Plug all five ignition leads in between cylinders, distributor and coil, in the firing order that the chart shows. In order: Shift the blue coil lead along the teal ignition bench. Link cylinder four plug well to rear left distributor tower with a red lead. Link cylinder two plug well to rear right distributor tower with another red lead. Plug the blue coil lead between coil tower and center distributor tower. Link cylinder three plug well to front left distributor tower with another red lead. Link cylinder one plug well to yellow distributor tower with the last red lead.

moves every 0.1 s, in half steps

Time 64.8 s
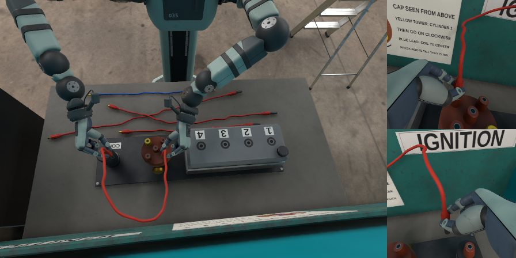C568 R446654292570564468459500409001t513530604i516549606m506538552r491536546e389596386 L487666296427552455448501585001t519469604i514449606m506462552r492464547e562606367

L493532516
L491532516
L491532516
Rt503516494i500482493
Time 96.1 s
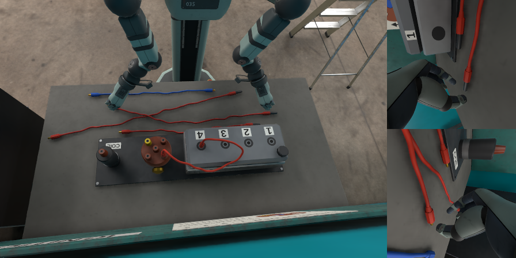C568 R429694355438577514477499403015t513520604i513559605m506536562r491534555e460593376 L593694361564577505492500600015t513480605i512441605m505464562r492466555e573594386

hold
hold
hold
L501500496
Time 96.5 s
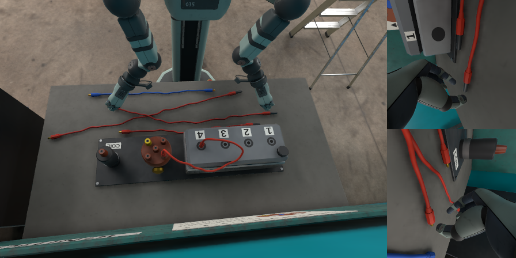C568 R428695354438577514477499403015t513520604i513559605m506536562r491534555e460593376 L593695361564577505492500600015t513480605i512441605m505464562r492466555e573594386

R501500504 L504502489
R501502504 L504502483
R501504504500500502500 L506504478
R501504504 L504504479
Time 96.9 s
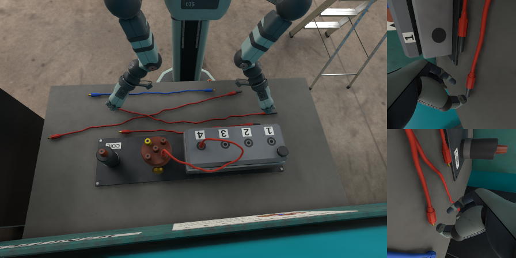C568 R428695355437577515477499403015t513520604i513559605m506536562r491534555e460593376 L594695356564577505492500600015t513480605i512441605m505464562r492466555e574594386

L503502485
R501500504 L503500493
hold
hold
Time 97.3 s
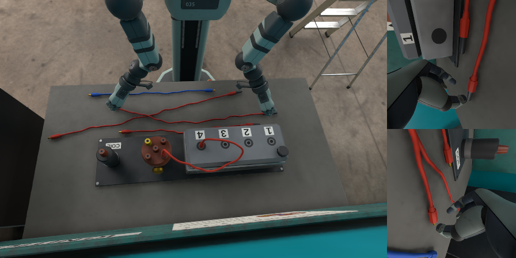C568 R428696355437577515477499403015t513520604i513559605m506536562r491534555e461594376 L594696355564577505492500600015t513480605i512441605m505464562r492466555e575595386

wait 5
R498504500502504500500 L498506502500498498500
R496512499502508500500 L496514501
R494520499502510500500 L494522501500498500500
R496524499500508500500 L494526501
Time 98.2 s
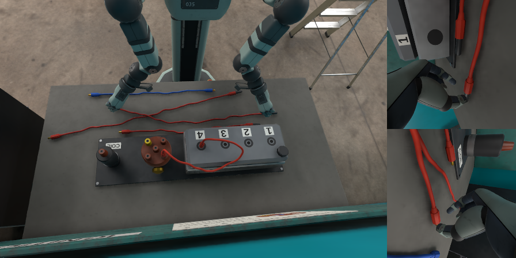C568 R428698355438577518472501404015t513520604i513559605m506536562r491534555e461596375 L594698355564576506491500600015t513480605i512441605m505464562r492466555e573598385

R498524500500506500500 L496526501
R500520502 L498522502
R500514502 L500516502
R500510502 L500510502
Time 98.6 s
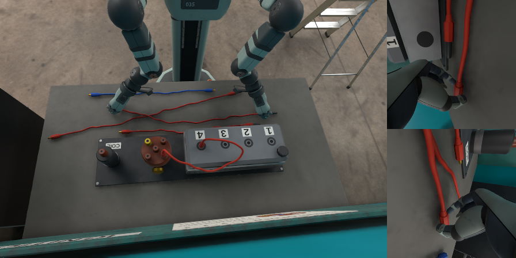C568 R427703355439576520470501405015t513520604i513559605m506536562r491534555e461601373 L593703354564577506490500600015t513480605i512441605m505464562r492466555e572602383

L500504502
R500502502
hold
Lt501500500
Rt501501500i500499500 Lt501498500i500501500
Rt500504500i500496500 Lt501494500i500505500
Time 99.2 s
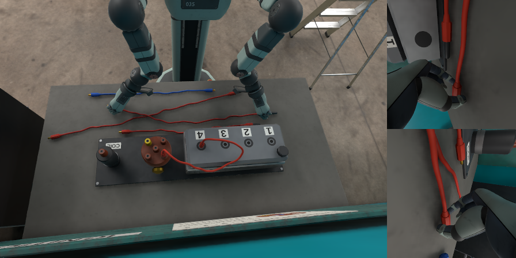C568 R427703355439576520470500405015t512520604i512558605m506536562r491534555e461601373 L593704355564577506490500600014t512479605i512441605m505464562r492466555e572603383

L500502502
Rt501505500i501495500 Lt501494500i500505500
Rt501504500i501494500 Lt501494500i501506500
Rt501504500 Lt501495500i501506500
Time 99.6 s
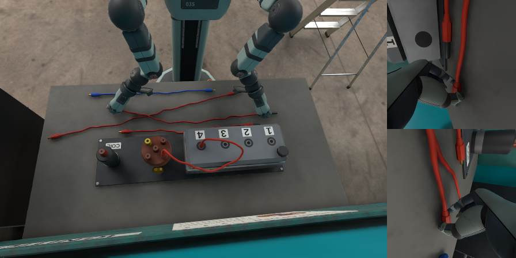C568 R427703354439576520470500405009t512525604i512555606m506536562r491534555e461601373 L593704354564576506490500600005t512473605i512445606m505464562r492466555e572603383

Rt501504500i501493500 Lt501494500i501507500
Rt500504500i501493499 Lt501498500
Rt500504500i501492499 Lt502487495i503515495m500500499r500500499
Rt501505499i502491498 Lt503475488i505527487m500500497r500500498
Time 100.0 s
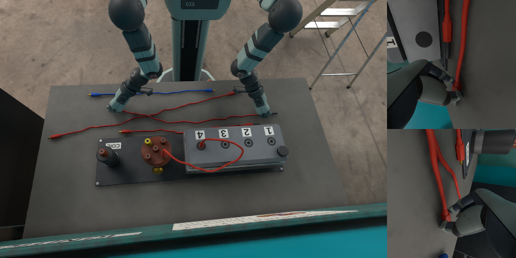C568 R427703354438576519470500405005t512527605i513552606m506536562r491534555e461601373 L593704354564576506490500600001t512470605i513448606m505464562r492466555e572603383

Rt502518493i504479492m500500498r500500498 Lt505467481i508534479
Rt504529485i506469483m500500497 Lt505469482i507533480m500500497r500500498
Rt504532483i506465479r500500498 Lt505470483i507532481m500500497r500500498
Ri505465479m500500497r500500498 Lr500500498
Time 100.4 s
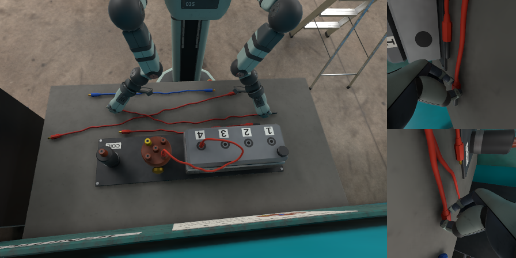C568 R427703354438576519470500405002t511530604i514551606m506536559r491534553e461601373 L593704354564576506490500600000t512467603i513450605m505463558r492466552e572603383

Rt506531484m500500497r500500498 Lm500500497r500500498
Rt507531483r500500498 L498500502
R501492506m500500497r500500498 L498492502i507531482m500500497r500500498
R501478506 L497478503
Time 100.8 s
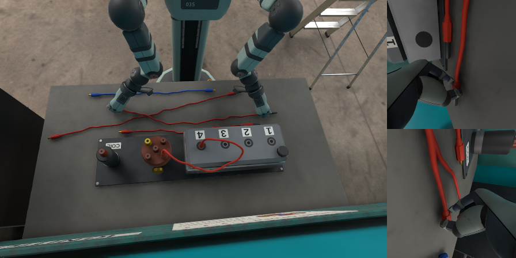C568 R428702355439576520470501405002t511530604i513551606m506536556r491534551e461601373 L593703354564577506490500600000t512467603i513450605m505463555r492466550e572602383

R502456502499500496500t507529486i507468483m500500498r500500498 L497456503498498502500t504473486i506529484m500500498r500500498
R502440502498500490500t506522491i505475489m500500498r500501498 L497440503498496509500t503481492i504522490m500499498r500499498
R503438503498502482500t505515495i503482493r500501498 L498438502496492517500t502488495i503516494
R501442504496502474500m500501498r500501498 L499444504493490526500t502487495e563438537
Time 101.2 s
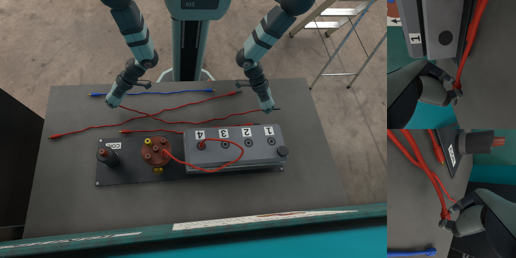C568 R428691355446582519469502405003t514528604i513550606m506537553r491535548e456588378 L592692354557582507486501599000t512468604i514450605m505462553r492465548e576591387

R498448502495502468500r500501498 L501450504493490532500i502516494r500499499
R498450500495502466500 L502454502493488534500
R498452500496502464500 L502456502494488536500
R498454500496502462500 L500456502492488537500
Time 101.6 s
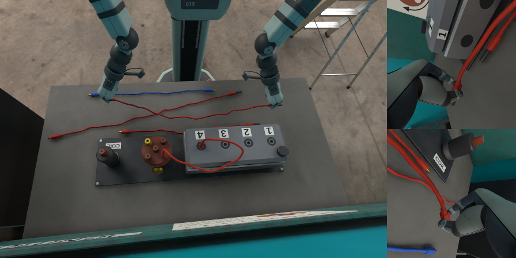C568 R429682354469593517469507405004t514528605i513550606m506537552r491536547e437574391 L592683354534594506478502598000t512469604i514450605m505462553r492464547e592580398

R502456498494502462500e397480582 L502458500492488537500
R505458497494502462500e410494577 L501460496492488537500
R510460492496500462500e425502570 L503462493494486536500
R512462489496500462500e436508563 L502464491494486536500
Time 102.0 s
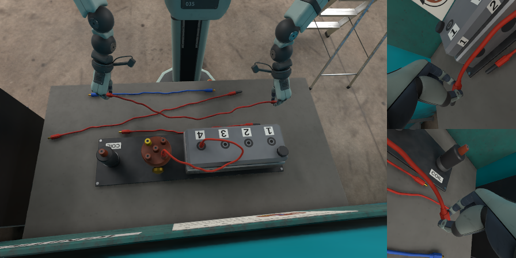C568 R432674353495599514471512405004t514528605i513550606m506537552r491536547e418571408 L591675353509600503469500595000t512469604i514450605m505462553r492464547e607577411

R512464489494502464500t501517494i503483494e442516555 L502464489492488537500
R514464489494502464500e448522552 L500464490492488537500
R518464488494502462500 L498466490492488537500
R520464488496502462500 L495468489492488537500
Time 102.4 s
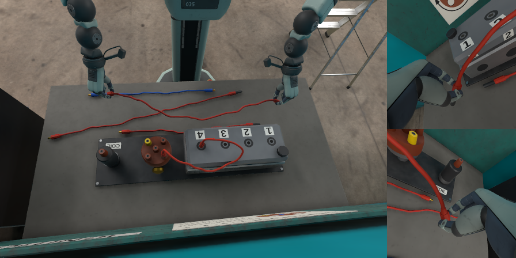C568 R436666350522597510474516405004t514528605i513550606m506537552r491536547e407575420 L590667350482598497461496592000t512469604i514450605m505462553r492464547e618579422

R524468487496502462500 L493470485492486537500
R525470484496502464500 L492472483492486537500
R527472484494502464500e467542515 L490474484494488536500
R531472481494502462500e455568512 L490472484494488536500t503485495r500499500
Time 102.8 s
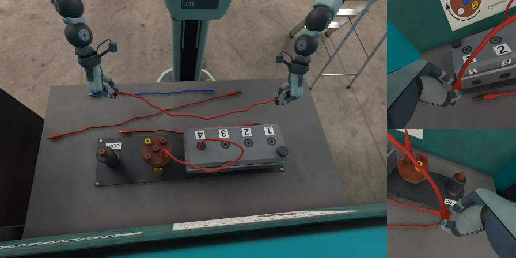C568 R442660346547588507477519405004t514528605i513550606m506537552r491536547e400582425 L587661346458590489455490588000t512469604i514450605m505462553r492464547e625584429

R537476482494502464500e464564504 L486472483493488534500
R543478480495502468500e484540491 L481474478492488530500
R562480476496500474500 L472478467493490526500
R582482472497500478500 L464480459494492522500
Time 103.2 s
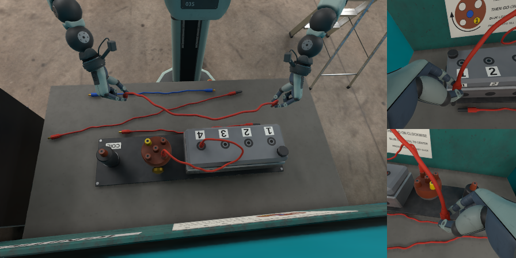C568 R454655341564576504481521404004t514528605i513550606m506537552r491536547e395591423 L582656340441579481451484585000t513469604i514450605m505462553r492464547e627587430

R595486467498500482500t500519493i503481492 L456480450496494517500
R603488465497502484500t501522491i504478490 L452480447497496513500
R603488465497502486500t501525489i505475488 L449482446494496511500
R598492469495500487500t502528487i505472486 L451484445492496510500
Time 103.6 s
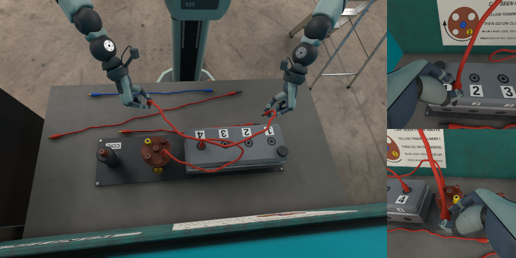C568 R475653333572569503482522404003t513528604i513550606m506537552r491536547e404586410 L571652328435572477450481584000t513469604i514450605m505462553r492464547e621585420

R581498470488500490500t503531484i507470483 L457494442487498507500t503483493i502517493
R562508472480500492500t504533482i507467480 L460504439482498504500t503485494i502516494
R538516475476500495500t503530485i506469483 L466514440476498501500t503483493i503517493
R522520479474500495500t501523490i504476489m500501500 L472518445473500500500t502485494i503516494
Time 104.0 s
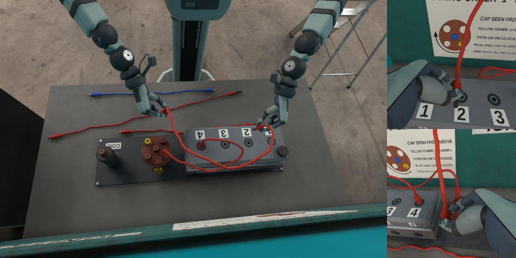C568 R487655327575566494483510402003t513529604i513550606m506537552r491536547e411587400 L564654315433567467449492586000t514468604i513450605m505462553r492464547e615588409

R513516485479500496500t500516494i503483493 L480518457477500499500t501484494i503518493
R508510492485502499500 L488512472485500497500t501486495i503516494
R504502499492502500500 L495504489
L500498500496500501500
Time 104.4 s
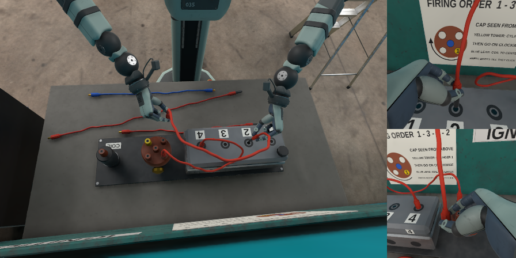C568 R488657325576564487483501401004t513528604i513550606m506538552r491536547e412590397 L561656309434565461449500586000t514469604i514450606m505462553r492464547e612592404

L501498504
hold
hold
hold
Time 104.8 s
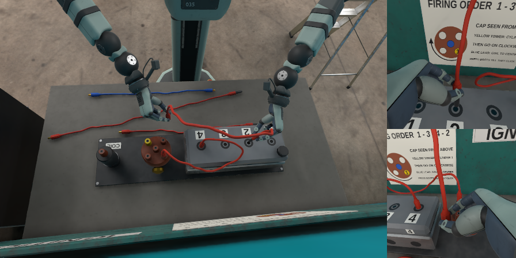C568 R488657325576564487483501402004t513528604i513550606m506538552r491536547e412591397 L561656309434564461449500586000t514469604i514450606m505462553r492464547e612592404

hold
hold
hold
hold
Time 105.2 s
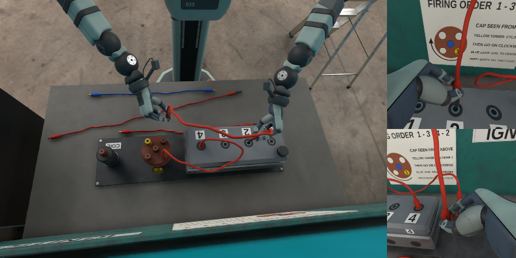C568 R488657325576564487483501402004t513528604i513550606m506538552r491536547e412591397 L561656309434564461449500586000t514469604i514450606m505462553r492464547e612592404

hold
hold
hold
hold
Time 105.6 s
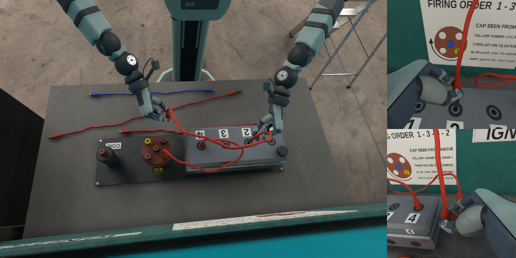C568 R488657325576564487483501402004t513528604i513550606m506538552r491536547e412591397 L561656309434564461449500586000t514469604i514450606m505462553r492464547e612592404

hold
hold
L500502502t500485494
L500508502
L502512500
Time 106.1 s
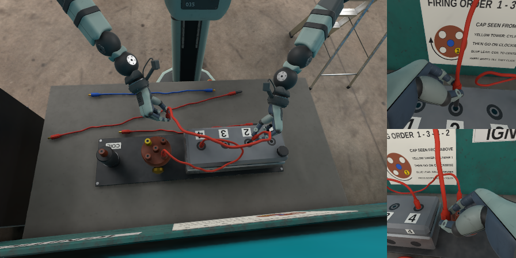C568 R488657325576564487483501402004t513528604i513550606m506538552r491536547e412591397 L561657309434564461449500586001t513469604i514449606m505462553r492464547e612593404

L502510500
L500510502
L501510504
L501510504
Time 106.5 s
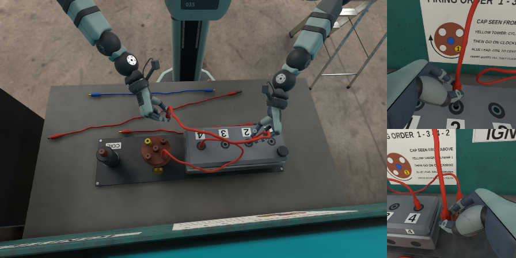C568 R488657325576564487483501402004t513528604i513550606m506538552r491536547e412591397 L562659309434564461449500586002t513470604i514448606m505462553r492464547e612594403

L500508502500500498500
L500506502
L500506502
L501508504
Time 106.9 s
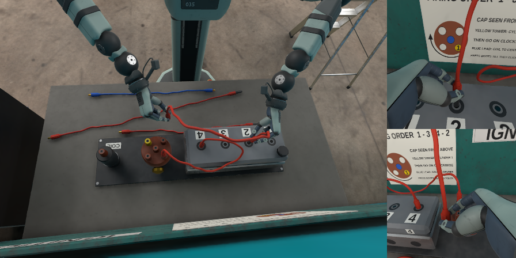C568 R488657325576564487483501402004t513528604i513550606m506538552r491536547e412591397 L562661309434564461449500586002t513470605i514448606m505462553r492464547e612595402

R500500502 L500510502t502480492i503521491
Lt501484494i502518493
hold
hold
